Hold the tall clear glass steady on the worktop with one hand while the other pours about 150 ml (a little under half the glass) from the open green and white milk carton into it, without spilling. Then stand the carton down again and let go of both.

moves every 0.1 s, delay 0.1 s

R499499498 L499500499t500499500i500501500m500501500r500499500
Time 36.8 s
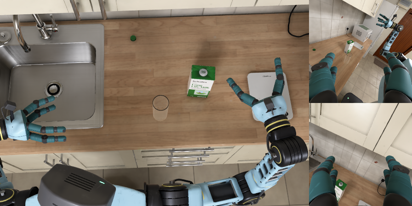C570 R567712347473507596588462527112t519434631i519566631m481566631r481434631e574782279 L428735323590529531541461418112t519566631i519434631m481434631r481566631e356792301

R500502499 L498501501t500495500i500505500m500505500r500495500
R501506501500501501500 L496503506501500500500t500495500i500505500m500505500r500495500
R503516504499502502500 L494507515502500500500t500499501i500502501m500502501r500498501
R505528508499503503500 L492513526503500500500t500491502i500514503m500514503r500486503
R505542512498505504500 L492523538505500500500t500499500i500502500m500502500r500498500
R504555516498506505500 L494533549506501501500t500491501i500514502m500514502r500486502
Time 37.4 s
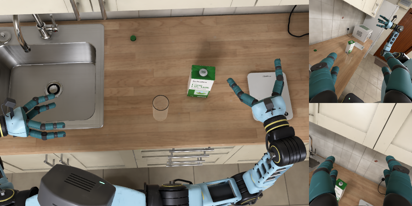C570 R569717349475507597590464526112t519434631i519566631m481566631r481434631e570788279 L427738329590529532541462417098t519558633i519443633m481443633r481557633e357796299

R501565518497507506500 L501544555508500501500t500483501i500526501m500526501r500474501
R498572520496508507500 L511553555508500501500t500503499i500495498m500495498r500505498
R493575519496508507500 L524560549509500501500e525530480
R489576518496509507500 L536563540509500501500i500482497m500482497e528529479
R485576516496509508500 L545565529509500502500e529528477
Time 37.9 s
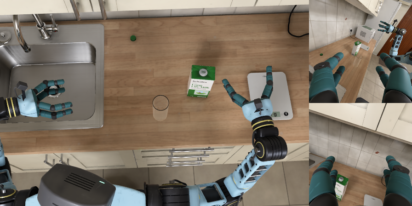C570 R569743357484509598595473518112t519434631i519566631m481566631r481434631e554807274 L430756349591526533540471413096t519558632i519445632m481445632r481555632e365806292

R481575515496509508500 L552565519509499502500e529526474
R478575513496508508500 L556564510509499502500e529524473
R474575511496508507500 L559563504509500501500r500501500e529522472
R472575509496508507500 L561562499509500501500e529519473
R469575507496508507500 L561562496509500501500e529517473
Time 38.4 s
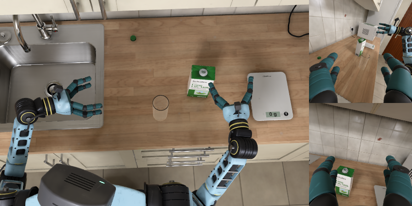C570 R562773363495513599598484507112t519434631i519566631m481566631r481434631e530819263 L451781356591524535540482410104t519560631i519440631m481440631r481560631e376815282

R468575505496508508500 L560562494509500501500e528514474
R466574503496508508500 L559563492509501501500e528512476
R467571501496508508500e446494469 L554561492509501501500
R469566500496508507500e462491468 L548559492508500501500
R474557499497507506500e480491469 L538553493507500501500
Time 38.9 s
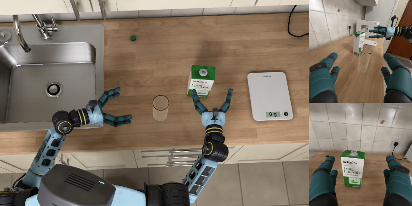C570 R550801365504517598600494497112t519434631i519566631m481566631r481434631e507820251 L473805355591521537539493408104t519560631i519440631m481440631r481560631e386820273

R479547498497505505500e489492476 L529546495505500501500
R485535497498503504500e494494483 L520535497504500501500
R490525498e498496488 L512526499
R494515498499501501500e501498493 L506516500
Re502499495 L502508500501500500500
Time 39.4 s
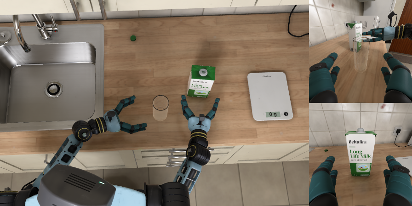C570 R543818365509520597600499490112t519434631i519566631m481566631r481434631e504817244 L483820354591519538539499408104t519560631i519440631m481440631r481560631e390821271

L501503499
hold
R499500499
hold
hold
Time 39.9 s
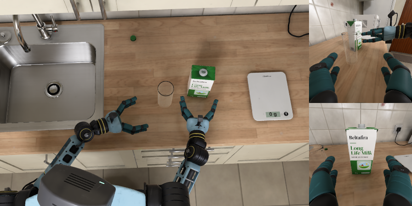C570 R543819365510521597600499490112t519434631i519566631m481566631r481434631e504817243 L484822354591519538539500408104t519560631i519440631m481440631r481560631e390821271

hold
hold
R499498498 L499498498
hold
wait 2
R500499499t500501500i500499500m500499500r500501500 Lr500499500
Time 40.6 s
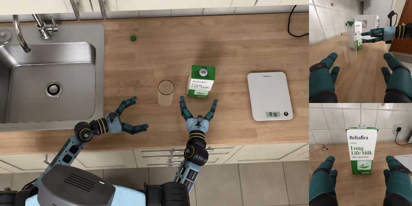C570 R543819365510521597600499490112t519434631i519566631m481566631r481434631e504817243 L484822354591519538539500408104t519560631i519440631m481440631r481560631e390821271

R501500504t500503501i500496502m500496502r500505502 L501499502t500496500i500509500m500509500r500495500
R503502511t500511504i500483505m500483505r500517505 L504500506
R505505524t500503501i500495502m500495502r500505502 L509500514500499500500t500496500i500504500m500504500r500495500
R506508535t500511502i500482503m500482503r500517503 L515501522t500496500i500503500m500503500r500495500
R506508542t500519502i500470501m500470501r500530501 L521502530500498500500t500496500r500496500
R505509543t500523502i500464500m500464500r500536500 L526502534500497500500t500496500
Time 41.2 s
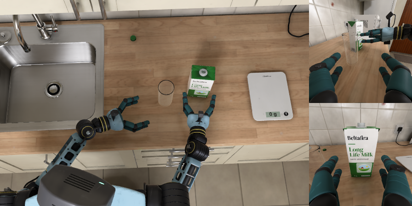C570 R544821372510521597600500490089t519445634i519551635m481551635r481449635e506820252 L487822358590519538539500408090t519554631i519448632m481448632r481553631e394820277

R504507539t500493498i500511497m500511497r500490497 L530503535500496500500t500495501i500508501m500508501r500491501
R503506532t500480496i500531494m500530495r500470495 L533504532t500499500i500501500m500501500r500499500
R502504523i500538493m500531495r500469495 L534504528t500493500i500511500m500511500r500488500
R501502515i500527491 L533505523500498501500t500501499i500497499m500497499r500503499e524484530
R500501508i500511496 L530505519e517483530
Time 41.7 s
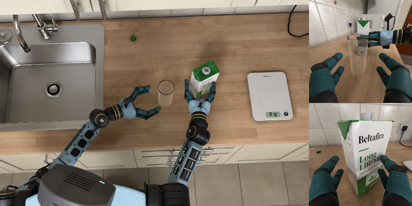C570 R546824386510521597600500490106t519439632i519562631m481558633r481442633e509822264 L499823372589519541542500409076t519547632i519455632m481455632r481545632e405815288

Ri500499500 L527505515e513483528
Ri500494502 L522504511500499500500r500503500e511484524
L517503508e510486519
Ri500496502 L512503506e507489514
Ri500498501 L508501504e504491511
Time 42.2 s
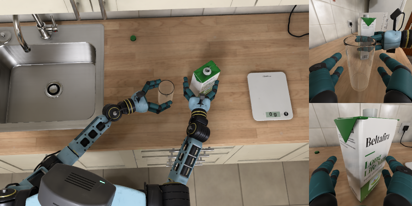C570 R546824387510521597600500490110t519438632i519564630m481562631r481438631e509822265 L509825377589519542543500410085t519551631i519449631m481449631r481551631e409809297

hold
L501500500
Ri500498501
hold
hold
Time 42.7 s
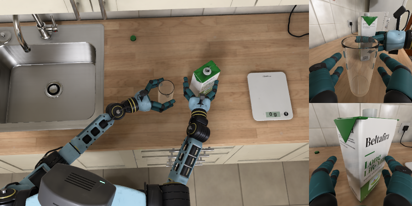C570 R546824387510521597599500490109t519438632i519563631m481562631r481438631e509822265 L511826378588519542543500410085t519551631i519449631m481449631r481551631e410808299

Rt500504500m500496500r500505500 L499499499t500494500i500506500m500506500r500494500
Ri500499500 Lt500488500i500512500m500512500r500488500
Rm500496500r500505500 Lt500488500i500512500m500512500r500488500
Rt500503499m500496500r500504500 Lt500499500i500501500m500501500r500499500
Rt500503500m500496500r500504500 Lt500493499i500511499m500511499r500489499
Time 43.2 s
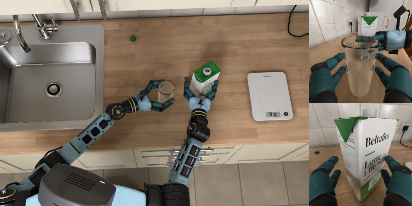C570 R546824387510521597599500490105t519442632i519563631m481557631r481444631e509822265 L511826378588519542543500410064t519539631i519459631m481459631r481541631e410808299

Rt500504500m500496500r500504500 Lt500496500i500505500m500505500r500495500
Rt500505500m500496500r500504500 Lt500491499i500513499m500513499r500487499
Rm500501500r500504500 Lt500488499i500517498m500517498r500483498
Rt500504500r500504500 Lt500489499r500485498
Rt500504500r500504500 Lt500492499i500513498m500513498r500488498
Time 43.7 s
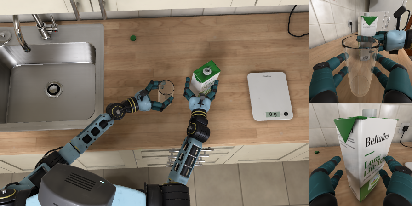C570 R546824387510521597599500490097t519450631i519563631m481556631r481450631e509822265 L511826378588519543543500410056t519536631i519464631m481464631r481535631e410808299

Rt500504500r500504500 Lt500495500i500509499m500509499r500492499
Rt500504500r500505500 Lt500497500i500506500m500506500r500495500
Rt500504500r500505500 Lt500498500i500504500m500504500r500497500
Rt500504500r500505500 Li500503500r500497500
Rt500504500r500505500 Lt500496499i500506499m500507499r500494499
Rt500499500r500505500 Lt500494499i500509499m500509499r500491499
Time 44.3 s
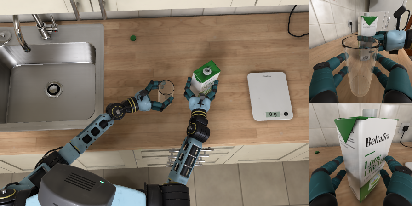C570 R546824387510521597600500490091t519456631i519563631m481556631r481458631e509822265 L511826378588519543543500410057t519537631i519463631m481463631r481536631e410808299

Rt500499500r500505500 Lt500493500i500510499m500510499r500490499
Rt500507500i500487504m500488502r500510500 Lt500494500i500509499m500509499r500492499
Rt500507500i500489503m500490502r500509500 Lt500495500i500507499m500508499r500493499
Lt500496499i500506499m500506499r500495499
R499499500 Lt500497500i500505500r500496500
Lm500505500
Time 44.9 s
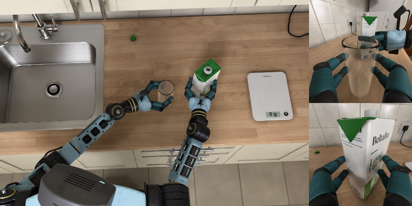C570 R546824387510521597599500490081t519460631i519557633m481550633r481462631e509822265 L511826378588519542543500410057t519536631i519463631m481463631r481536631e410808299

Ri500496501m500497500
Lt500496499i500507499m500507499r500494499
Lt500494499i500509499m500509499r500492499
hold
R499498499 Lt500495500i500508499m500508499r500493500
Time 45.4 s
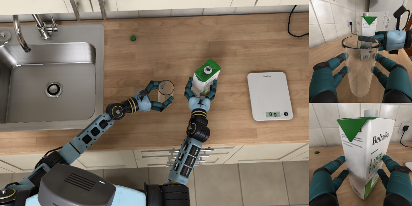C570 R546824387510521597599500490081t519460631i519557633m481550632r481463631e509822265 L511826378588519542543500410057t519536631i519463631m481463631r481536631e410808299

R499495499 Lt500496500i500506499m500507499r500495500
R499491499 Lt500497500m500505500r500496500
R500484500 Li500505500
R501477501500499500500t500505500i500493500m500493500r500507499 Lt500496500m500506500r500495500
R503472502500498500500t500506499 Li500507499m500507499r500493499
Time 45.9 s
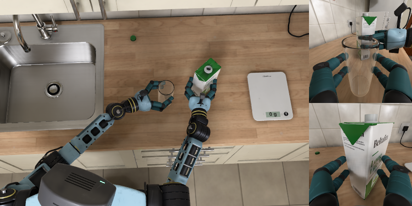C570 R546821387510521597600500490078t519461631i519556633m481549632r481465631e509822266 L511826378588519542543500410057t519537631i519463631m481463631r481536631e410808299

R505470504500497500500t500506499i500494499m500494499r500506499e505500515 Lt500495499i500508499m500508499
R508470506501496499500t500506499i500494499m500493499r500506499 Lr500492499
R511474508500496498500t500506500i500493499m500493499r500506499 Lr500493499
R514480511500495496500t500506500i500491500m500493500r500506500 Lt500496500i500507500m500507500r500494500
R515487513500494493500t500506500i500492500m500493500r500507500 Li500506499m500506499r500495499
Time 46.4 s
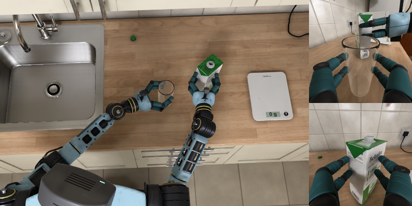C570 R549811390506521598600499494061t519470630i519547632m481540631r481473630e513821271 L511826378588519543543500410057t519537630i519463631m481463631r481536631e410808299

R508492510500492490500t500506499i500492499m500492499r500508499 Lt500497500i500505500m500505500r500496500
R500495504500491488500t500506499i500492499m500493499r500508498 Lt500496500m500506500r500495500
R495497500500493490500t500505499i500492499m500493499r500508498 Lt500495500i500506500r500494500
R495498498t500505500i500493500m500494500r500508499 Li500508499m500508499r500493499
Rt500504500i500494499m500495499r500507499
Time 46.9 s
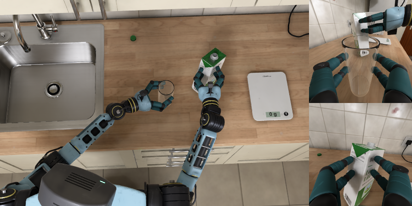C570 R551808393499521598599487504042t519478629i519537631m481530631r481480629e523821272 L511826378588519543543500410057t519536631i519463631m481463631r481536631e410808299

Rt500504500i500494499m500495499r500507499
Rt500504500i500494499m500495499r500507499 Li500506499m500507499
Rt500504500i500494500r500507499 Lt500496500m500506500r500495500
Ri500495500m500496500
Rt500503500i500494500m500495500r500507499
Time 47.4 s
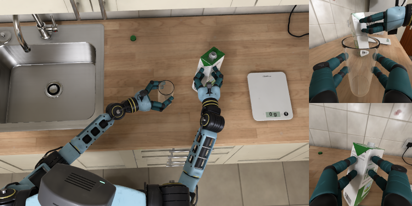C570 R551808393498521598599485505031t519485630i519532631m481526630r481485630e523821272 L511826378588519542543500410057t519537631i519463631m481463631r481536631e410808299

Lm500507499
Rr500507498 Lr500494499
Lt500495499i500507499
hold
Rr500504499
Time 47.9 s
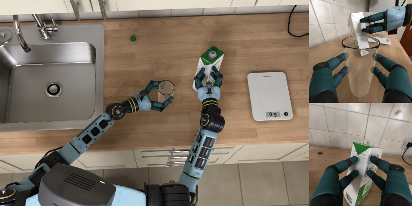C570 R551808393498521598599485505025t519487630i519529631m481522630r481488629e523821272 L511826378588519542543500410057t519536631i519463631m481463631r481536631e410808299

hold
Lt500497500i500505500m500505500r500496500
hold
Li500504500m500504500r500497500
Lt500496500i500506500m500506500r500495500
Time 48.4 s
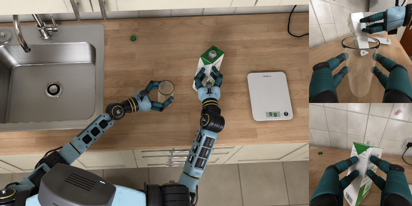C570 R551808393498521598599485505025t519487630i519529631m481522630r481489629e523821272 L511826378588519542543500410057t519537631i519463631m481463631r481536631e410808299

Lt500495500i500508499m500508499r500493500
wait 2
Li500507499m500507499
Lt500496500i500506500m500506500r500494500
Lr500495500
hold
Lm500507499r500494499
Lt500495499i500508499m500508499r500493499
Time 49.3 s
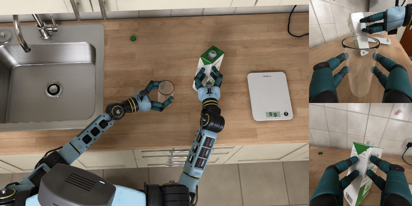C570 R551808393498521598599485505025t519487630i519529631m481522630r481489629e523821272 L510826378588519542543500410057t519536631i519463631m481463631r481536631e410808299

hold
hold
Li500506499m500507499r500494499
Lt500496500m500506500r500495500
Lt500497500i500505500m500505500
Lr500496500
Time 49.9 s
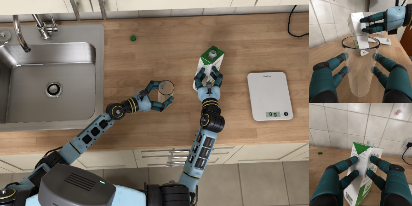C570 R551808393498521598599485505025t519487630i519529631m481522630r481489629e523821272 L511826378588519543543500410057t519537631i519463631m481463631r481536631e410808299

Lt500496500i500506500m500506500r500495500
Lt500495499i500508499m500508499r500493499
Lt500494499m500509499r500492499
hold
Lt500496500i500507500m500507499r500494500
Li500505500m500506499r500495500
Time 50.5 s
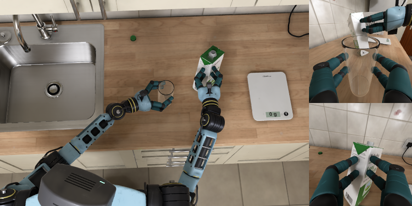C570 R551808393498521598599485505025t519487630i519529631m481522630r481489629e523821272 L511826378588519542543500410057t519536631i519463631m481463631r481536631e410808299

Lt500497500m500505499r500496500
hold
Lt500496500i500506500m500507500r500494500
Li500507499m500507499
Lt500495499m500508499r500493499
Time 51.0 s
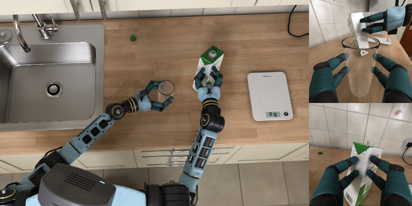C570 R551808393498521598599485505025t519487630i519529631m481522630r481489629e523821272 L511826378589519542543500410057t519537631i519463631m481463631r481536631e410808299

hold
Lm500507499
Lt500496500i500506500m500506500r500495500
Lt500497500i500505500m500505500r500496500
hold
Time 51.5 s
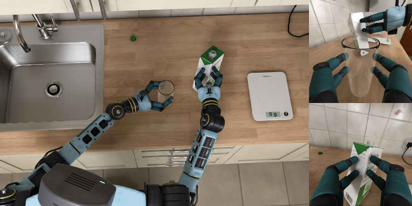C570 R551808393498521598599485505025t519487630i519529631m481522630r481489629e523821272 L511826378588519542543500410057t519537631i519463631m481463631r481536631e410808299

Lt500496500r500495500
Li500507499m500507499r500493499
Lt500495499i500508499m500508499
hold
Lt500496500i500507500m500507500r500494500
Li500505499m500506499r500495500
Lt500497500i500505500m500505500r500496500
Lr500495500
Lt500496500i500506500m500506500
Li500507499m500507499r500493499
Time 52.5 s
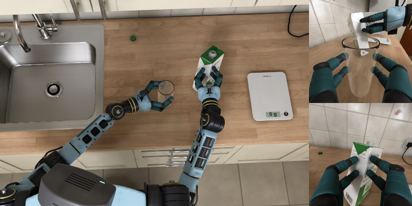C570 R551808393498521598599485505025t519487630i519529631m481522630r481489629e523821272 L511826378588519542543500410057t519537631i519463631m481463631r481536631e410808299

Lt500495499i500508499m500508499
Li500507499
Lt500496500m500507500r500494500
Li500505499m500506499r500495500
Lt500497500i500505500m500505500r500496500
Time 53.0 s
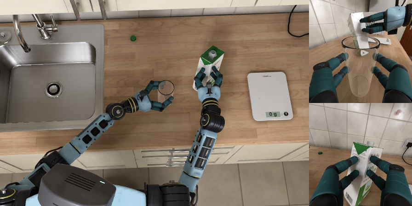C570 R551808393498521598599485505025t519487630i519529631m481522630r481489629e523821272 L511826378588519542543500410057t519537631i519463631m481463631r481536631e410808299

hold
Lt500496500i500506500m500506500r500494500
Lt500495499i500507499m500508499
Li500508499r500493499
hold
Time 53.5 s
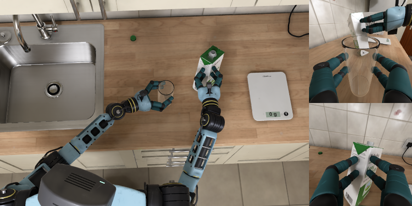C570 R551808393498521598599485505025t519487630i519529631m481522630r481489629e523821272 L511826378588519542543500410057t519536631i519464631m481463631r481536631e410808299

Lt500496500i500506499m500506499r500494499
Li500505500r500495500
Lt500497500i500504500m500505500r500496500
hold
Li500506500r500495500
Lt500496500i500507499m500507499r500494500
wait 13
Li500505500m500506500
hold
hold
Li500506500
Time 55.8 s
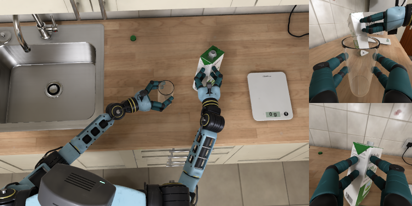C570 R551808393498521598599485505025t519487630i519529631m481522630r481489629e523821272 L511826378588519542543500410057t519536631i519463631m481463631r481536631e410808299

hold
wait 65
R500499499500499500500
R500499499500498500500
R501499499500496500500
R503500499500494500500
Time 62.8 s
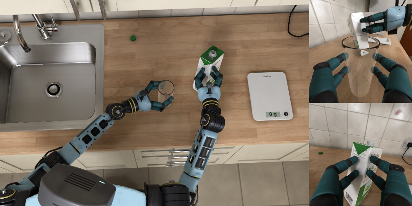C570 R551808393497521598599486506025t519487630i519529631m481521630r481489629e524820272 L511826378588519542543500410057t519536631i519463631m481463631r481536631e410808299

R504500498500491500500
R506500498500488500500
R507500498500486499500
R508499498500484500500t500504500i500495499m500496499r500506499
R508499499500484500500
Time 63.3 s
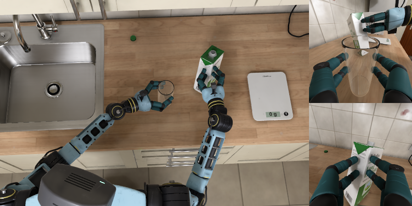C570 R553808392484521596597486519025t519487630i519528631m481521630r481490629e535818271 L511826378588519543543500410057t519536631i519463631m481463631r481536631e410808299

R508499499500484500500i500495499
R508499500500484499500
R508499500500484499500
R507499500500485500500
R507498500501486500500
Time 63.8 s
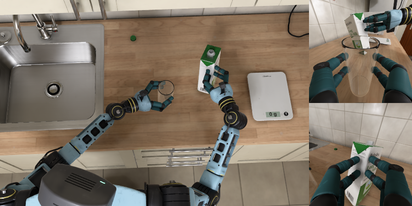C570 R556809392464521591591486540019t519491630i519526630m481518629r481493629e544813275 L511826378588519543543500410057t519536631i519463631m481463631r481536631e410808299

R505498500501488500500
R504498500501490500500
R502498500500493500500
hold
R501499500500498499500
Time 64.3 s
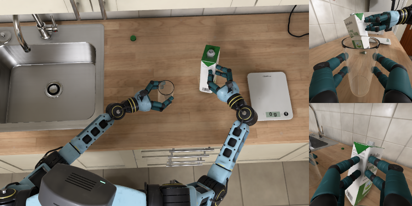C570 R557808392451521585584486552017t519491630i519525630m481518629r481494629e548810280 L511826378588519543543500410057t519536631i519463631m481463631r481536631e410808299

hold
hold
R499499499
hold
hold
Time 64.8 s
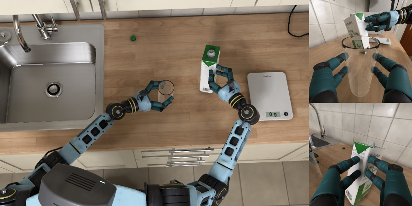C570 R558808392450521584583485553017t519491630i519525630m481518629r481494629e549810280 L511826378588519543543500410057t519536631i519463631m481463631r481536631e410808299

hold
hold
R498499499
hold
hold
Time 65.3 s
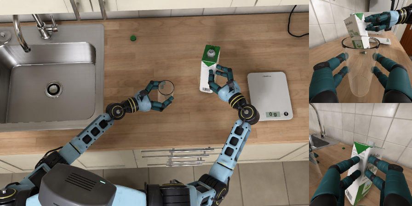C570 R558808392450521584583485553017t519491630i519525630m481518629r481494629e549810280 L511826378588519542543500410057t519536631i519463631m481463631r481536631e410808299

hold
hold
hold
hold
hold
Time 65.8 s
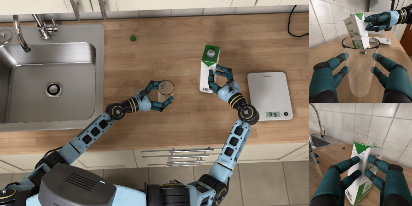C570 R558808392450521584583485553017t519491630i519525630m481518629r481494629e549810280 L511826378588519542543500410057t519536631i519463631m481463631r481536631e410808299

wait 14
Re511494496
Re521488490
Re528482486
R499500498t500491502i500504501m500507502r500493502
R500501496499500501500t500471504i500519503m500523504r500471505e515490491
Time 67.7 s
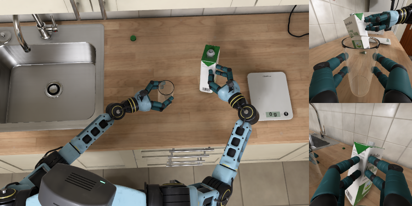C570 R557808392450521584583485553017t519491630i519524630m481518629r481494629e555806276 L511826378588519542543500410057t519536631i519463631m481463631r481536631e410808299

R500502494499501502500t500458502i500531501m500537502r500453503
R502502493498502503500t500462499i500528500m500533500r500456500
R502503491498502503500i500518498r500465495
R502503491498503504500r500476493
R502504490498502503500i500504499r500491497
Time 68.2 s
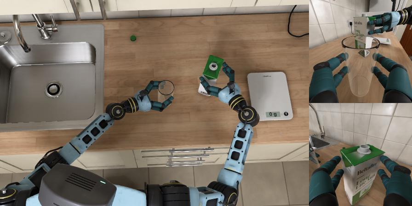C570 R558809390451521584585489552096t519444632i519556631m481555632r481442631e557805273 L511826378588519542543500410057t519536631i519463631m481463631r481536631e410808299

R502505490497503504500i500502500r500502501
R503505490i500501500r500506502
R502505491497502503500r500506502
R502505491498502503500
R502505491498502503500
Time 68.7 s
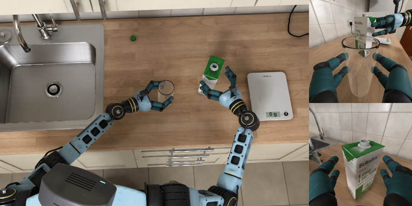C570 R560811387453522585587495550100t519442631i519558631m481557631r481441631e556806269 L511826378588519542543500410057t519536631i519463631m481463631r481536631e410808299

R502505491498502503500
R502505491498502503500
R502504492498503503500
R501502492499505502500
R502501490500509501500
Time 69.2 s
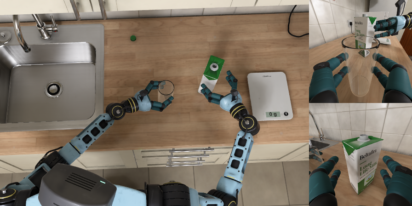C570 R561814384455522586588500547100t519442631i519558631m481557631r481442631e556807266 L511826378588519542543500410057t519536631i519463631m481463631r481536631e410808299

R502501486500513500500
R501501482500518500500
R497502479500522500500
R492504478501524500500
R486504479502525500500e471510464
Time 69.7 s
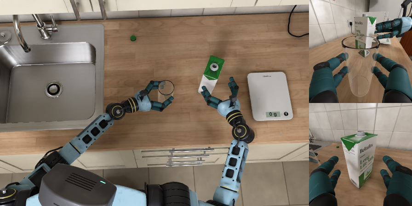C570 R562815379473523594596500527100t519442631i519558631m481558631r481442631e551809253 L511826378588519542543500410057t519536631i519463631m481463631r481536631e410808299

R481504482502525500500e453519474
R478503486502525500500e431528487
R477503489502525500500e414530499
R478503492501525499500
R479503494501522499500
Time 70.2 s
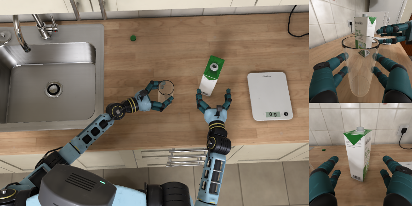C570 R556817373505521598600500494100t519442631i519558631m481558631r481442631e526818247 L511826378588519542543500410057t519536631i519463631m481463631r481536631e410808299

R482502495500519500500
R486502497500514500500
R490502497500510500500e461499509
hold
hold
